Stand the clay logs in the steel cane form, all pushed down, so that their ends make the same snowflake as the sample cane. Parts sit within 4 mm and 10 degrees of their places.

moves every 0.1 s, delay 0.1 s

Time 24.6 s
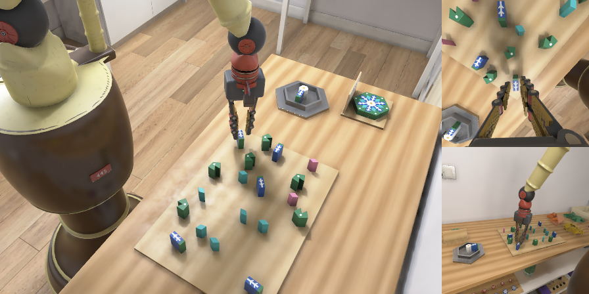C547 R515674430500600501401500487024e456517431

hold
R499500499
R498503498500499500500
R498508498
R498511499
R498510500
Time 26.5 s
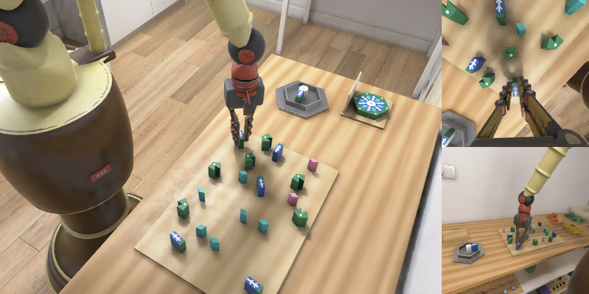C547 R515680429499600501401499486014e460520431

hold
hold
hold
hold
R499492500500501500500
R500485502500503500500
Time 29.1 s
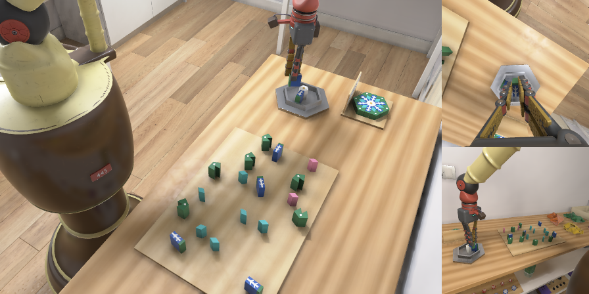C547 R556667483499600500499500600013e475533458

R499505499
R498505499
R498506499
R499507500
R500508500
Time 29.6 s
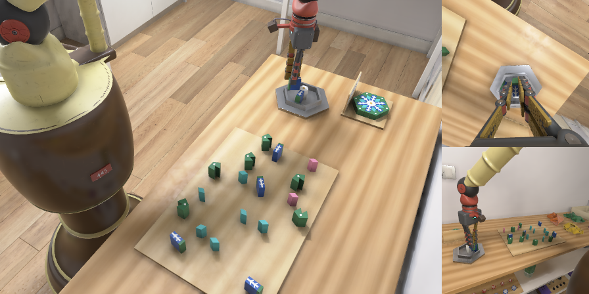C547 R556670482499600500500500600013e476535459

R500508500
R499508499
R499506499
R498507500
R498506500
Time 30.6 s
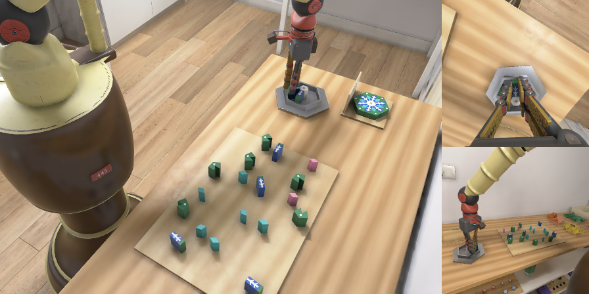C547 R556679482499600500500500600013e479541459

hold
R498498500500500500510
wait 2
R499498500
hold
Re506501501
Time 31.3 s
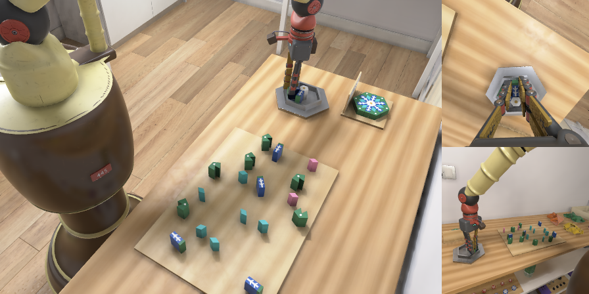C547 R556679482499600500500500600020e479541459

hold
hold
hold
hold
R498492500
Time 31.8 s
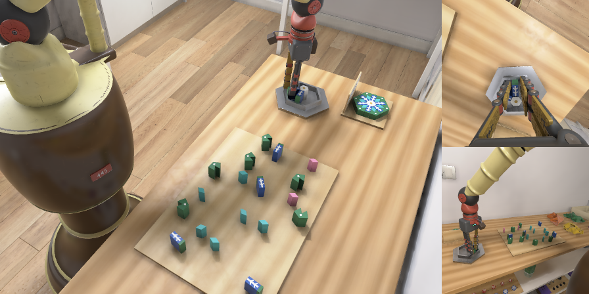C547 R556679482499600500500500600024e480540459

R498484499
R495475493500501499500
R490472485500503499500
R482476471500505500500
R475483458500507501500
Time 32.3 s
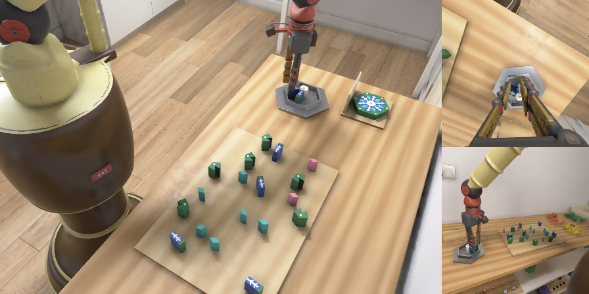C547 R554670478500600500503500600024e476534457

R469492446500509501500
R465496441500510500500
R463499438500510500500
R463498438499510501500
R463499438499510501500
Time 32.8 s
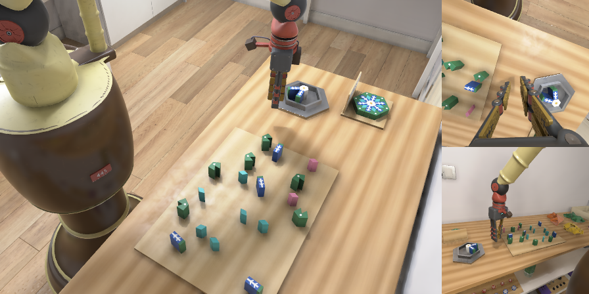C547 R540668454500600501517499599024e466522443

R464498438499511501500
R463499438499511501500
R464498437499510500500
R463499437499510500500
R463499437499510501500
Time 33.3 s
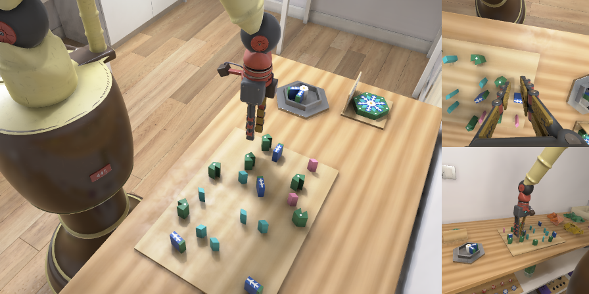C547 R520668420500600501536499593024e456515428

R463499438499511501500
R463499438499511501500
R463499437499511501500
R464498437498510501500
R463498437498510501500
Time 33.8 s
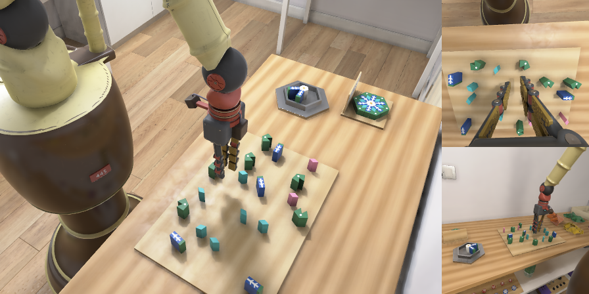C547 R502668389500600502553498585024e447512412

R463499437498510501500
R464501438499510500500
R466504441499510501500
R471509451499509501500
R478512462498506501500
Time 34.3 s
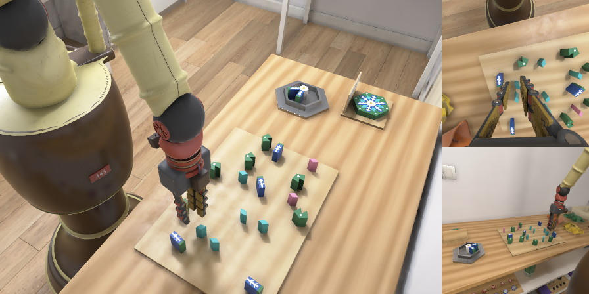C547 R484669359500600502567499575024e438512397

R486512478498504501500
R493508489
R497504496
hold
hold
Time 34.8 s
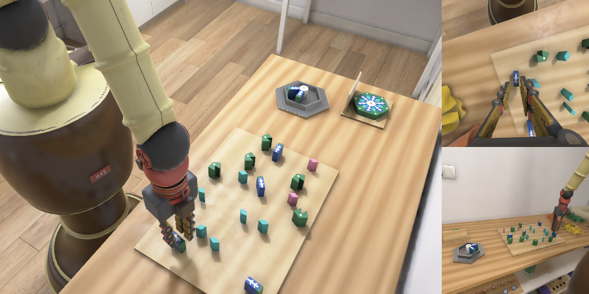C547 R479674350499600501570500571024e438516390

hold
R500501501
R501504502
R500508502
R499510501
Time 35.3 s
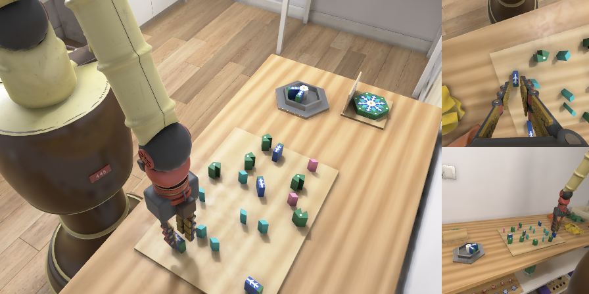C547 R480675351499600500570501571024e439517389

R499510500
R499508499
hold
hold
hold
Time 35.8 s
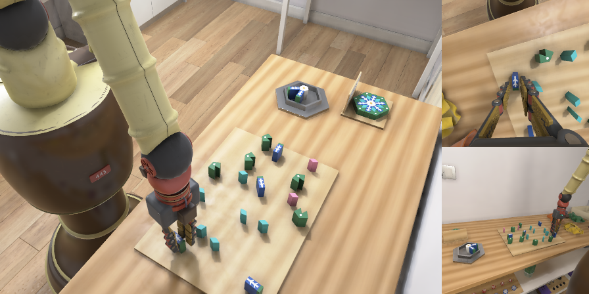C547 R480680351499600500570501571024e441520387

R499499501
hold
R499499500
R499498500500500500476
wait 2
R498499500
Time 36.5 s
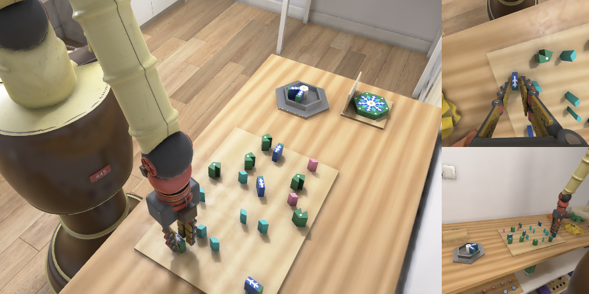C547 R480680351499600500570501571024e441520387

hold
hold
hold
hold
hold
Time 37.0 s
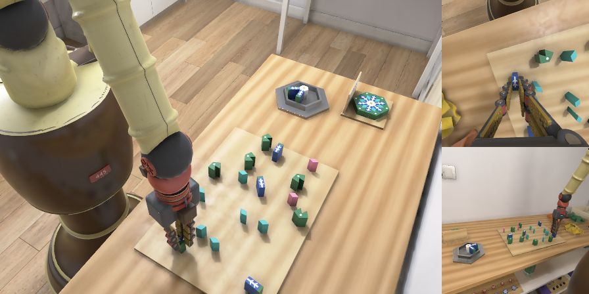C547 R480680351499600500570501571014e441520387

hold
hold
hold
R499492500
R500484501
R504473506
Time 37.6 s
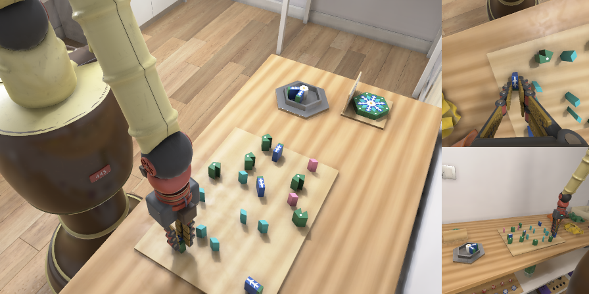C547 R480679351499600500570501571013e441519388

R509466514
R518466527500501500500
R527473539501503500500
R536484550501504500500
R541492555501504499500
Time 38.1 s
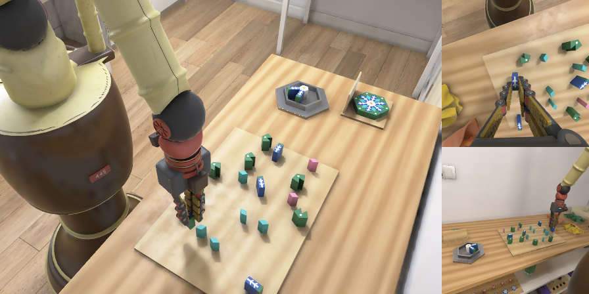C547 R487665361499600499571501570013e438511399

R542497558501503499500
R541498559501503499500
R541498559501504499500
R541498559502504499500
R541499559502504499500
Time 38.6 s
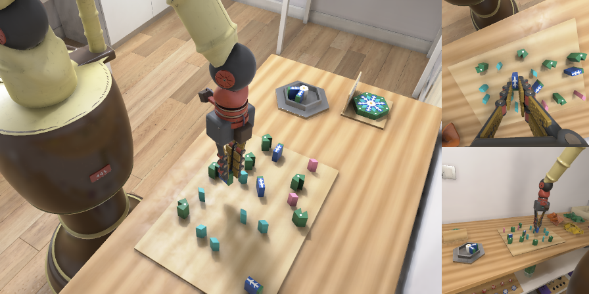C547 R508663389498600498576502565013e447511413

R542499558502504499500
R542499558501504499500
R542499558501504499500
R542499559501504499500
R542498559501503499500
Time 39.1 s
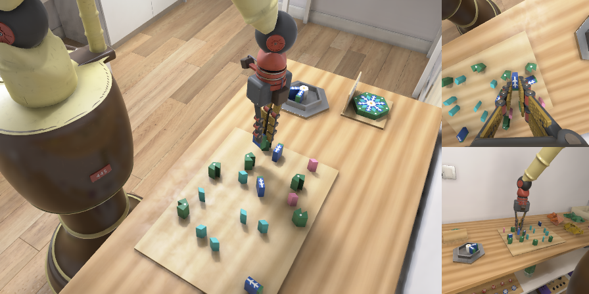C547 R529664418498600499580502560013e459517426

R542498558501503499500
R542498558501504499500
R541499558501504499500
R541499558501504499500
R540500557501504499500
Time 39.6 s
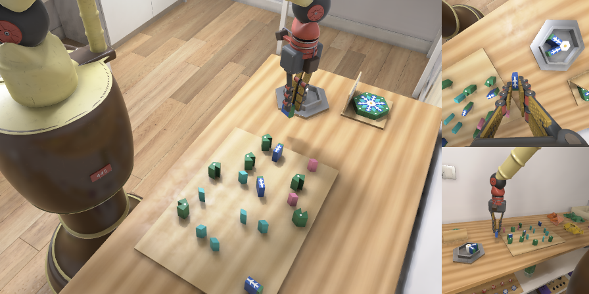C547 R551663446498600499583502555013e471526440

R539501554501503499500
R532504546501503499500
R524506535
R513506520
R506504509501501499500
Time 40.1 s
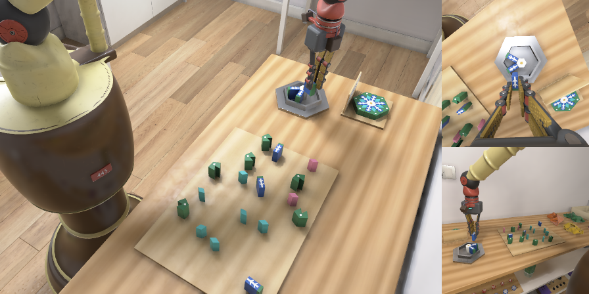C547 R569665471498600499586502551013e482540453

R501502502
hold
hold
hold
R498501500
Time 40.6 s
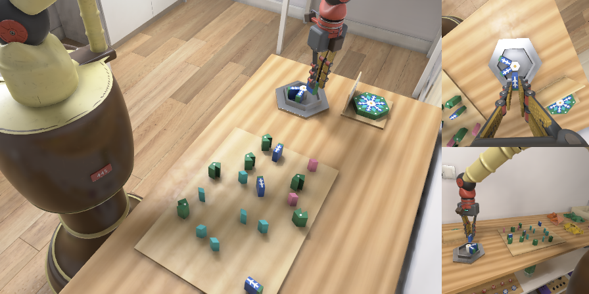C547 R571667473499600500587501550013e483542454

R498503500499500500500
R498505500
R499505501
R498506501
R498507501
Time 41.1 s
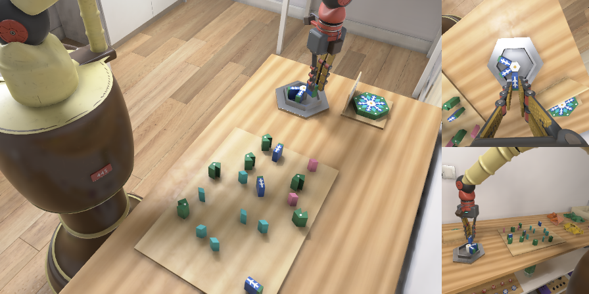C547 R571670474498600499587502550013e484544454

R497507501
R498507501
R498507501
R498507500
R498507500
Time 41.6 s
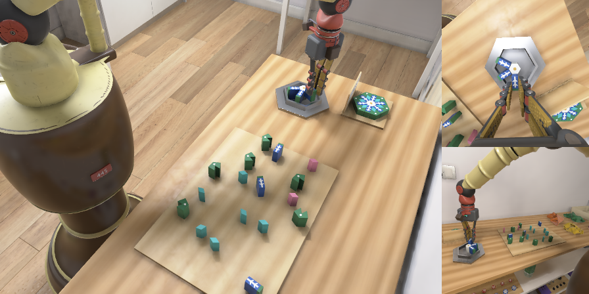C547 R571674474498600499587502550013e485546455

R499506500
R499506500
R499505500
R499504499
R499502500
